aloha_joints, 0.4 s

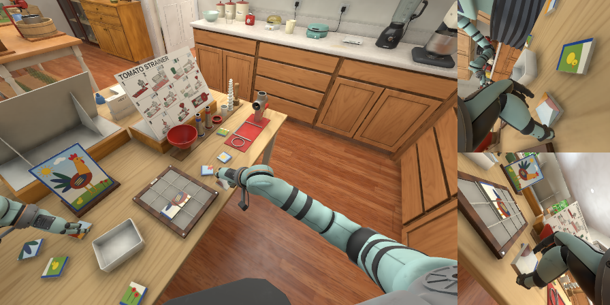R joints 22 30 -34 106 38 -59 15, 490 -102 77, 35 0 -94, 67 70 24, 32, tips 13 8 104, 12 68 105, 5 37 53. L joints 28 51 -19 57 131 -107 -101, 449 404 32, 31 -15 -94, 45 89 0, 46, tips 13 1 105, 13 -79 106, 5 -37 62. Torso joints 314. Base. Camera 103 -18 645, 67 -17 -72, -23 -97 1
[0.493, 0.889, -0.325, 1.002, 2.281, -1.862, -1.759, 0.57, 0.013, 0.001, 0.105, 0.013, -0.079, 0.106, 0.005, -0.037, 0.062, 0.390, 0.525, -0.598, 1.846, 0.662, -1.024, 0.262, 0.39, 0.013, 0.008, 0.104, 0.012, 0.068, 0.105, 0.005, 0.037, 0.053, 0.314, 0.000, 0.000, 0.000]

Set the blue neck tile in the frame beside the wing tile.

[0.510, 0.854, -0.333, 0.934, 2.254, -1.858, -1.799, 0.38, 0.013, -0.011, 0.105, 0.013, -0.068, 0.106, 0.005, -0.037, 0.063, 0.390, 0.525, -0.598, 1.847, 0.662, -1.025, 0.262, 0.21, 0.013, 0.020, 0.103, 0.014, 0.056, 0.104, 0.005, 0.037, 0.053, 0.314, 0.000, 0.000, 0.000]
